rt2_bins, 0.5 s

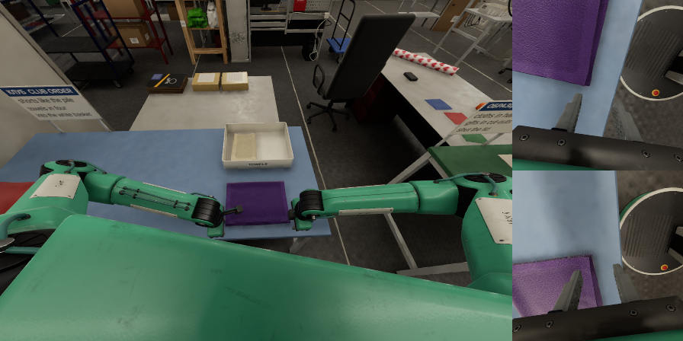R 383 -100 83, 6 9 -99, -97 -24 -8, 45. L 311 186 83, 10 -4 -99, -96 -26 -9, 45. Base. Head 10 55. Camera 126 13 783, 56 10 -82, 17 -98 0

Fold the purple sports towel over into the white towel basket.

0 147 119 157 124 143 129 151 143 144 157 124 143 126 152 128 128 128 128 128
